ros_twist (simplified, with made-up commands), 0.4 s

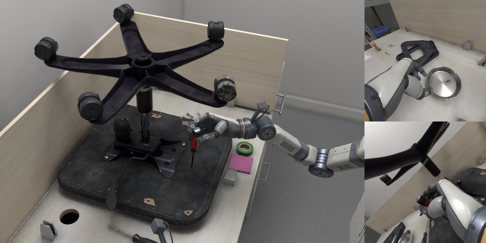R 572 -95 247, 46 89 -7, 88 -45 15, 15, tips 15 32 124, 22 62 125, 4 62 125, -12 62 121, -28 60 109. L 593 356 133, 42 -27 -87, -54 -84 0, 20, tips 15 -22 124, 15 -72 125, 7 -43 74, -10 -40 66, -21 -39 59. Camera 344 779 1033, 23 -74 -63, -95 -32 3

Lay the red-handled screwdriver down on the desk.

right_twist: {linear: {x: -0.097, y: 0.081, z: -0.028}, angular: {x: -0.44, y: -0.30, z: 0.46}}
right_gripper: {position: 0.000}
right_thumb: {thumb_x: 0.000, thumb_y: 0.000, thumb_z: 0.000}
right_index: {index_x: 0.000, index_y: 0.000, index_z: 0.000}
right_middle: {middle_x: 0.000, middle_y: 0.000, middle_z: 0.000}
right_ring: {ring_x: 0.000, ring_y: 0.000, ring_z: 0.000}
right_little: {little_x: 0.000, little_y: 0.000, little_z: 0.000}
left_twist: {linear: {x: -0.148, y: 0.057, z: 0.048}, angular: {x: -0.03, y: -0.06, z: 0.21}}
left_gripper: {position: 0.020}
left_thumb: {thumb_x: 0.000, thumb_y: 0.000, thumb_z: 0.000}
left_index: {index_x: 0.000, index_y: 0.000, index_z: 0.000}
left_middle: {middle_x: 0.000, middle_y: 0.000, middle_z: 0.000}
left_ring: {ring_x: 0.000, ring_y: 0.000, ring_z: 0.000}
left_little: {little_x: 0.000, little_y: 0.000, little_z: 0.000}
